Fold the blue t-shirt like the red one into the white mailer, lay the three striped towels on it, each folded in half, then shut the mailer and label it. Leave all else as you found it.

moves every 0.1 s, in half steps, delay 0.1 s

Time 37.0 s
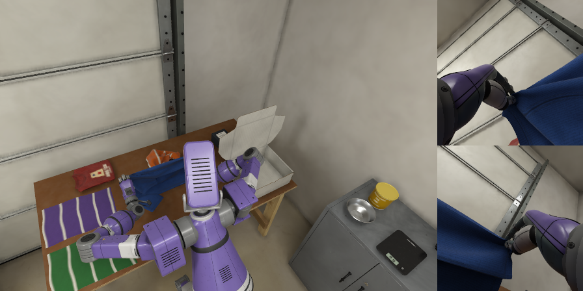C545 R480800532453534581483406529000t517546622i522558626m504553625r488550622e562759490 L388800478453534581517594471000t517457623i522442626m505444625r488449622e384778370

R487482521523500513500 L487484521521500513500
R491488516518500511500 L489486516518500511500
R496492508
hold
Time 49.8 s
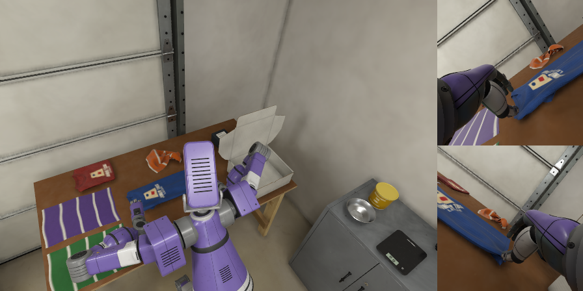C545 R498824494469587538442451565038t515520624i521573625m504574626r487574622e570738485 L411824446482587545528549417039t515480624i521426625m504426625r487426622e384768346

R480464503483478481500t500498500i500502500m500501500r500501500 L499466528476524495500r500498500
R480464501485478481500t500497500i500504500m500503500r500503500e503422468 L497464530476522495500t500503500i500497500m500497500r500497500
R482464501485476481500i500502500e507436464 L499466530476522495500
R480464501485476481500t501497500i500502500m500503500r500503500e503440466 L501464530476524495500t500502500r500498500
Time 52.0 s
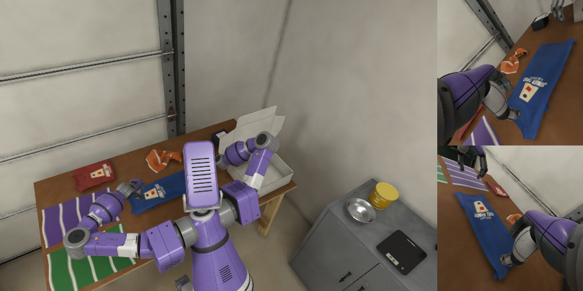C545 R490807494485599505411484542050t515514624i521579625m504579626r487580622e574713471 L412807460500599510493510401050t515486624i521421625m504421625r487420622e381752362

R512498500503496514500e576568497
R512500498503496514500e576578493
R512502498505496516500e579590487
R512502496505496516500e573596481
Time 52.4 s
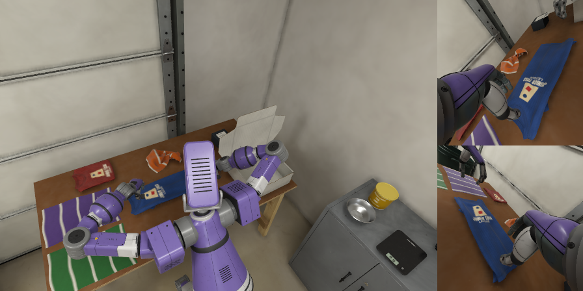C545 R492806494474596508412473539050t515514624i521579625m504579626r487580622e590729470 L412807460500599510493510401050t515486624i521421625m504421625r487420622e381752362

R512502493507494518500e567602473
R510500490507494518500e561602467
R508500488507494518500e550602462
R506500490507496516500e540598460
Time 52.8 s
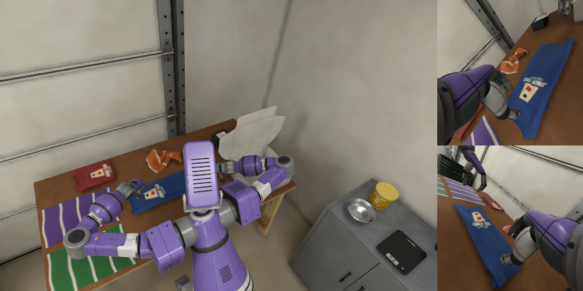C545 R494806492461591511415460534050t515514624i521579625m504579626r487580622e603750463 L412807460500599510493510401050t515486624i521421625m504421625r487420622e381752362

R502498488507496516500e532594459
R500496488507496516500e524586459
R500496490507496514500e516572463
R500496492507496512500e509564466
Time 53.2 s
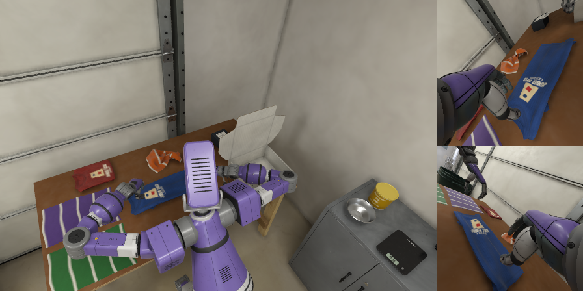C545 R494805490451586514419449530050t515514624i521579625m504579626r487580622e608768455 L412807460500599510493510401050t515486624i521421625m504421625r487420622e381752362

R500496494508498510500e505548472
R500498496506498508500e503534480
R500498498
hold
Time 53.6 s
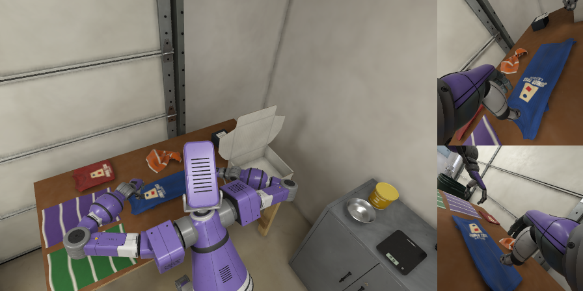C545 R494805489445582517422443526050t515514624i521579625m504579626r487580622e609776450 L412807459500599510493510401050t515486624i521421625m504421625r487420622e381753362

hold
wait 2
R500502502
R500504504498502500500e498510498
R500508508e496516498
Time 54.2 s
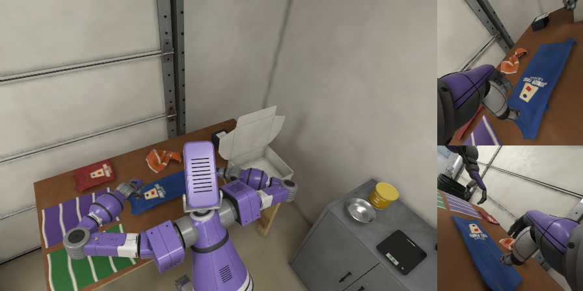C545 R494805489446582517422443527050t515514624i521579625m504579626r487580622e609776450 L412807460500599510493510401050t515486624i521421625m504421625r487420622e381752362

R500512510496502500500e494518500
R498514512496502498500e494520502 L500500500
R495518514494502498500e488526504
R493522516494502498500e484528507
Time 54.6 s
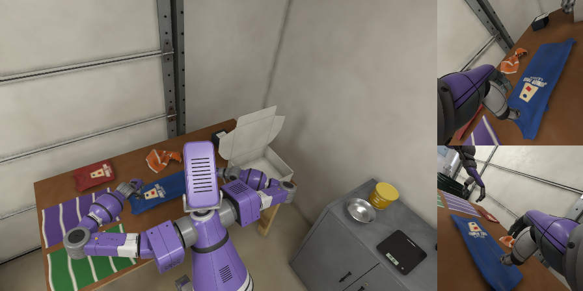C545 R493808492447583515422445530050t515514624i521579625m504579626r487580622e607780451 L412807460500599510493510401050t515486624i521421625m504421625r487420622e381752362

R487524513492500498500e482532509
R482526511492496498500e477536513
R474526507492494498500
R468528503490492496500
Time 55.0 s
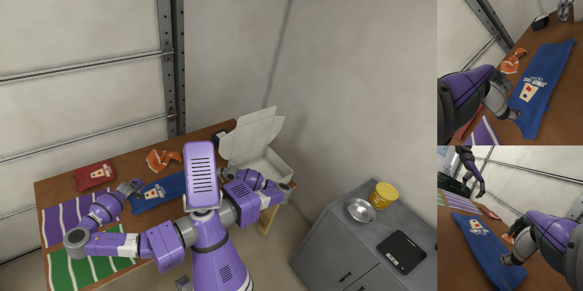C545 R490813494448585509421448531050t515514624i521579625m504579626r487580622e602788454 L412807459500599510493510401050t515486624i521421625m504421625r487420622e381752362

R460526498492488496500e461532528
R452526494492484496500e455528534
R446522490492480496500e450524540
R443518484494476494500e444518544
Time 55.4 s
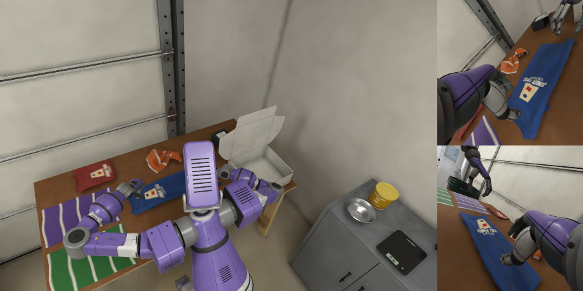C545 R480819492450587498416452525050t515514624i521579625m504579626r487580622e593794460 L412807460500599510493510401050t515486624i521421625m504421625r487420622e381752362

R437516477496474492500e440512548
R437512475500472490500e438504549
R439512471502468488500e434496551
R443508472505466486500e434486551
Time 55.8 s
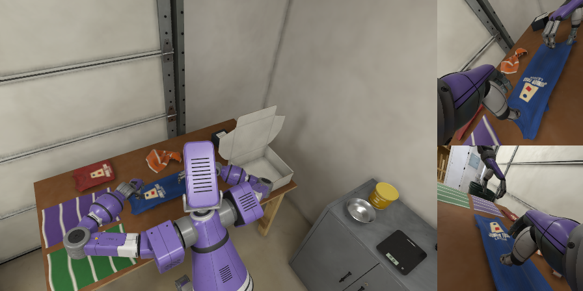C545 R468822487458590488409459507050t515514624i521579625m504579626r487580622e580795471 L412807459500600510493510401050t515486624i521421625m504421625r487420622e381752362

R449504474507466486500e434478549
R455502474509466484500e436470549
R463502478511468484500e440464546
R469500483513470483500e440458542
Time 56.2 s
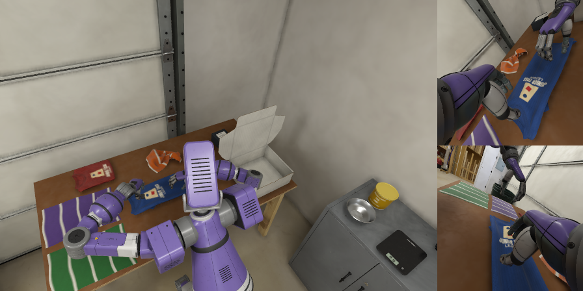C545 R458823481472595485406470482050t515514624i521579625m504579626r487580622e566789481 L412807460500600510493510401050t515486624i521421625m504421625r487420622e381753362

R478500491513472483500e449456534
R484498495513474483500e451452530
R490498500513478483500e457452526
R492496504515480483500e459452522
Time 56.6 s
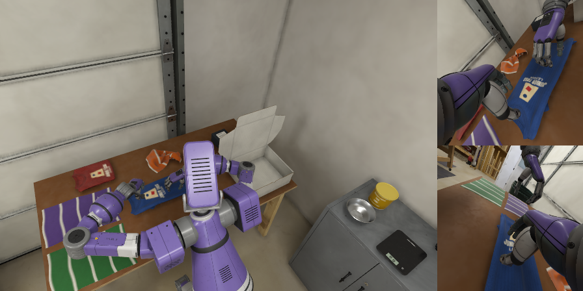C545 R455823480487599490409484462050t515514624i521579625m504579626r487580622e556780488 L412807460500599510493510401050t515486624i521421625m504421625r487420622e381752362

R498498506513482485500e467456517
R500496508510486488500e473460513
R502496510510490490500e482468509
R502496508508492490500e484476507
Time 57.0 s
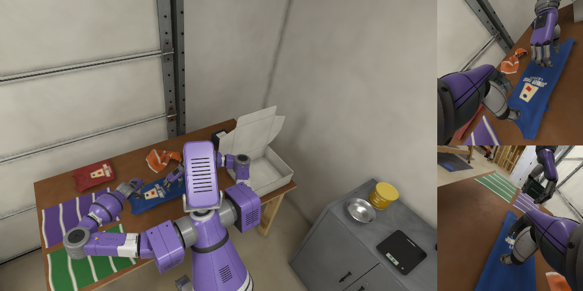C545 R456823482497600497412496452050t515514624i521579625m504579626r487580622e550772490 L412807460500599510493510401050t515486624i521421625m504421625r487420622e381752362

R502496506506494492500e488480506
hold
hold
hold
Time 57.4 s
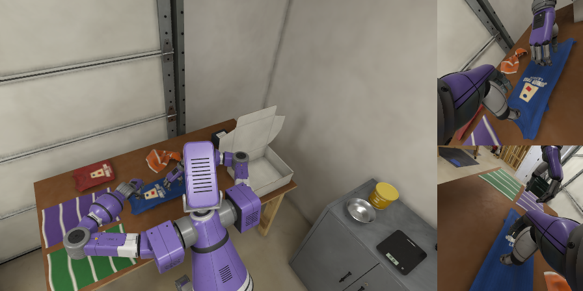C545 R456822483500600500413500450050t515514624i521579625m504579626r487580622e548769491 L412807460500599510493510401050t515486624i521421625m504421625r487420622e381753362

R498502500m500501500 L501504514498508500500i500499500
Rt500499500i500501500r500501500 L503508528498516500500t500501500m500499500r500499500
R496506500 L506514546496526500500
R494506500m500501500 L510518556496532502500i500499500
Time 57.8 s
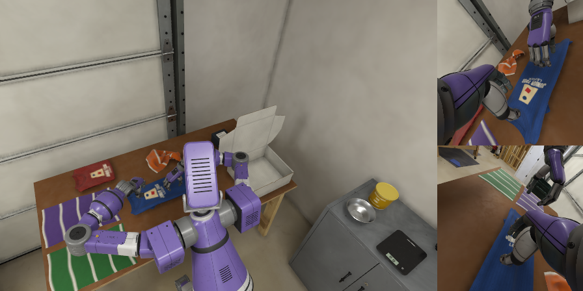C545 R455823483500600500413500450051t515514624i521580625m504580626r487581622e548769491 L412809465501600508483508402051t515486624i521420625m504420625r487420622e381752368

R494508498t500499500i500501500 L511520565496536502500t500501500m500499500r500499500
R494506498t500499500i500501500m500501500r500501500 L509520564496536502500t500501500i500499500m500499500r500499500e511504577
R496508498 L507520564496536502500e517506581
R496506500t500499500i500501500m500501500r500501500 L507520562496536504500t500501500i500498500m500499500r500499500
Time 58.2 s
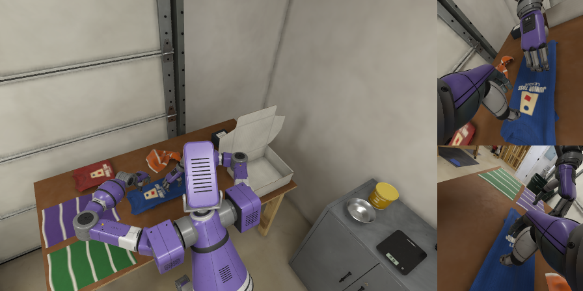C545 R454824483500600500413500450053t515513624i521581625m504581626r487581622e547770491 L414813478502600504458504409053t515487624i521420625m504419625r487419622e383753384

R494508500t500499500i500501500 L509520564496536504500t500501500m500499500r500499500
R494508498m500502500r500501500 L511522563496536502500t500502500m500499500r500499500
R494508498t500499500i500501500 L514522561496536502500m500499500r500499500
R494510498500498500500m500501500 L518524557498534502500t500501500
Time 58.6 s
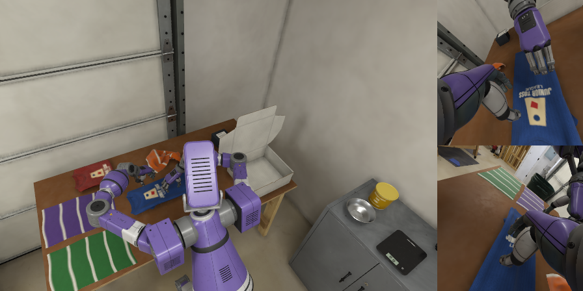C545 R453826482500600500413500450055t515512624i521581625m504582626r487582622e545771491 L417817491501600500436501423055t515488624i521418625m504418625r487418622e390759402

R494514498 L528530549500530502500
R494518498 L536536540500524502500
R492520498 L543540534500522502500
R490522498 L545540534500524502500
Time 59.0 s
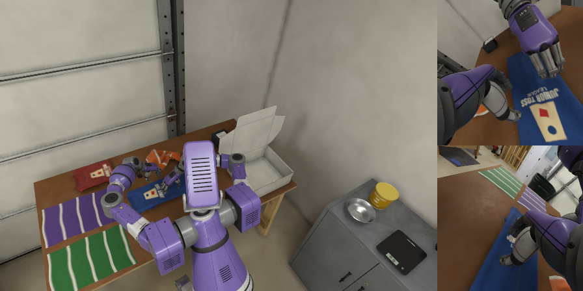C545 R452829482500600500414500449055t515512624i521582625m504582626r487582622e544773490 L424824500500600499422500437056t515489624i521418625m504418625r487418622e400766415

R490524498 L545542532502524500500
R492528498 L541544528502520500500
R496538498 L531552521500514500500
R498544498 L517558513e539526528
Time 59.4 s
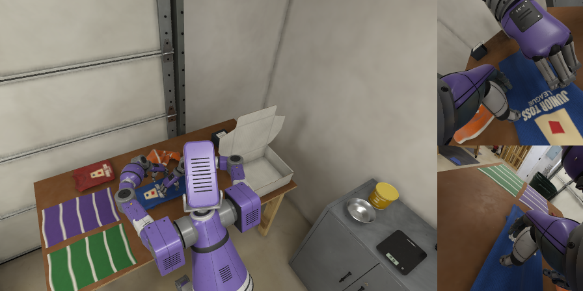C545 R450835481500600500414500449055t515512624i521582625m504582626r487582622e542776490 L432834505501600500414500449056t515489624i521418625m504418625r487418622e411772425

R498544500 L508554506
R498534500e496512498 L502538502
R500518500 L502520500
hold
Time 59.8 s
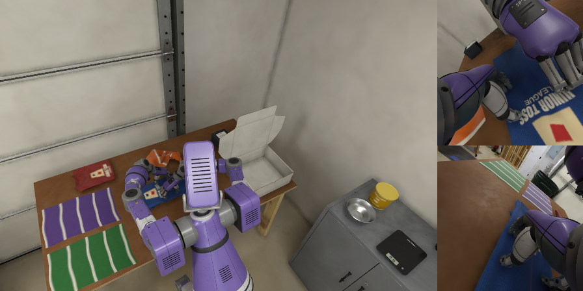C545 R450842481500600500414500449055t515512624i521582625m504582626r487582622e541779489 L433842506501600499414500450056t515489624i521418625m504418625r487417622e415776427

hold
hold
R500502500 L498502500
R500506500 L498504500
R500508500 L500508500
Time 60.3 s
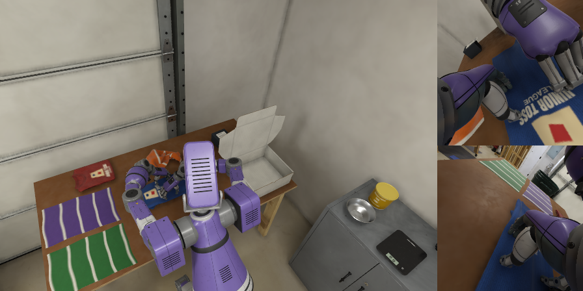C545 R450843481500600500414500449055t515512624i521582625m504582626r487582622e541779489 L433843506500600499414500450056t515489624i521418625m504418625r487417622e415776427

R500508500 L500508500
R500508500 L500508500
R500510500 L500510500
hold
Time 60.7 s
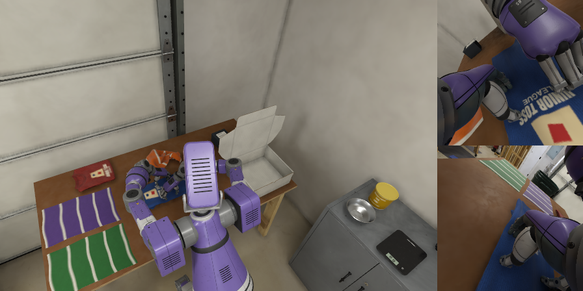C545 R450844481499600500414500449056t515511624i521582625m504582625r487582622e540780489 L433843506501600500414500450056t515489624i521418625m504418625r487417622e416777427

R502508502
Ri500501500 Li499499500
Lm500499500
hold
Lm500498501
Rm501500500 Lt500499500
Ri500501500 Lr500499500
hold
Rt500501500i500500501r500495500 Lt500498500i500500501m500500501r500505500
Rt501515499i500492500m500496500r500494500 Lt501485499i500508500m500504500r500506500
Rt502529495i500484498m500492499 Lt502471495i500516498m500508499
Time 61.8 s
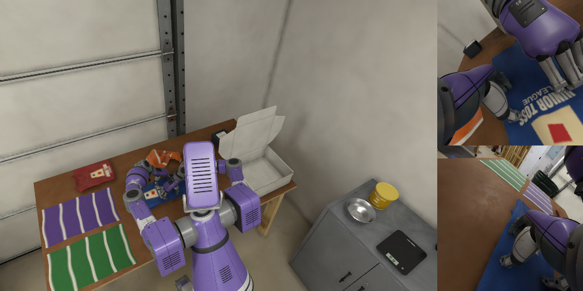C545 R450844481499600500414500449055t515511624i521582626m504582625r487580622e541780489 L433843506501600500414500450056t515489624i521418626m504419625r487419622e416777427

Rt503538490i499478496m500488498 Lt503462491i500522496m500511498r500504500
Rt503534488i499478494m500487497r500494500 Lt503467489i500522495m500514498r500506500
R502508500t501516495i500486497m500489499r500491500 L498508500t501484495i500514497m500511499r500509500
Rt500500501i500493499r500490500 Lt499499501i500506499r500510500
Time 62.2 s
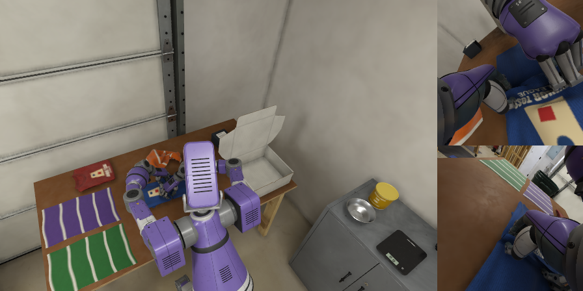C545 R450844481500600500414500449006t517545617i520564623m504569623r487573622e541780489 L433844506501600500414500450007t518456618i521437623m504431623r487426622e416777427

R500506500t499494503i500496500m500497501r500493500 L498508498t499504503i500503501m500503501r500509500
R500508500t499493503i500498500m500499501r500494500 Lt498506503i500502501r500507500
Rt499493503i500499501r500496500 L498510498t498507503i500501501m500502501r500505500
Rt499494503i500501502m500501502r500497500 Lt499506502r500504500
